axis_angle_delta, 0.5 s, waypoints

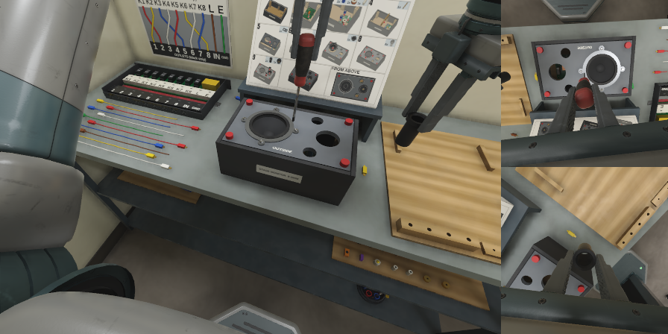R 594 -171 1036, 0 0 -100, -86 -51 0, 41. L 594 82 1133, 0 0 -100, -11 99 0, 28. Base. Camera 129 25 1323, 60 22 -77, 34 -94 0

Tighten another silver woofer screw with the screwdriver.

right position: 0.0 0.1 0.0; gripper: 3.1
left position: -0.2 12.6 0.3; rotation: -0.01 0.00 1.00 24.2; gripper: 1.8
base: 0.0 0.0 0.0
